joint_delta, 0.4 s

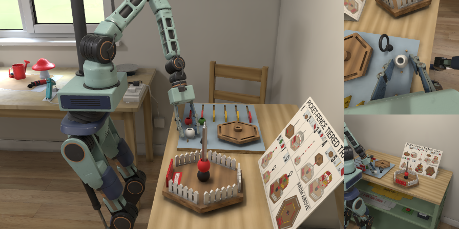R joints -57 51 -43 138 -11 0 102, 390 -44 45, 23 -47 -85, -90 -43 -1, 53. Torso joints 399. Base. Camera 446 -1336 701, -9 91 -41, 100 9 -2

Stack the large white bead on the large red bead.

R495504498498502502502475 B500500500
